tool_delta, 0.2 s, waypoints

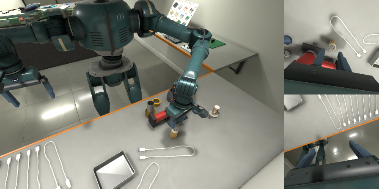R -406 374 369, 0 100 0, -93 0 -37, 110. L 148 525 364, 1 100 0, -81 1 -59, 41. Base. Camera 642, -1 69 72, 100 1 0

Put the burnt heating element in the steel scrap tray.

R500500500 L490488449500500500500 B500500500
